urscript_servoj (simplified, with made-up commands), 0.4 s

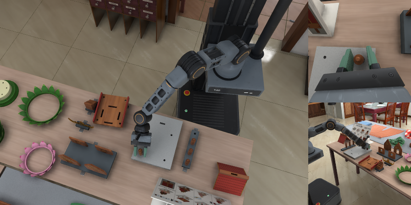R joints 49 62 72 79 36 67, 569 -426 769, 77 0 -64, -1 -100 0, 36. Torso joints 420. Base. Camera 920 -325 2065, -44 -4 -90, -9 100 0
servoj([0.8623, 1.0871, 1.2541, 1.3810, 0.6310, 1.1671])
rq_move(158)
set_torso([0.420])
set_base([0.000, 0.000, 0.0000])

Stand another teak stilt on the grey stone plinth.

servoj([0.8754, 0.9929, 1.3179, 1.3353, 0.6468, 1.2131])
set_base([0.000, 0.000, -0.0001])
